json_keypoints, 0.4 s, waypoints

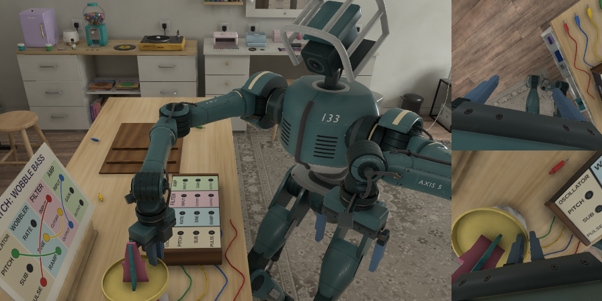R 587 -99 106, 0 0 -100, -98 -20 0, 13. L 377 268 234, 0 0 -100, 0 -100 0, 110. Base. Camera 979 487 787, -64 -59 -49, -69 73 2
{"right": {"points": [587.1, -99.3, 226.4, 602.9, -95.9, 106.3, 570.5, -102.7, 106.5]}, "left": {"points": [377.3, 267.6, 354.2, 377.2, 202.6, 234.2, 377.3, 332.6, 234.2]}, "base": [0.0, 0.0, 0.000]}

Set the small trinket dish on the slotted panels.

{"right": {"points": [581.6, -103.9, 254.2, 597.2, -100.6, 134.1, 564.7, -107.2, 134.3]}, "left": {"points": [377.3, 267.6, 354.1, 377.2, 202.7, 234.1, 377.2, 332.7, 234.1]}, "base": [-0.1, -0.1, 0.000]}
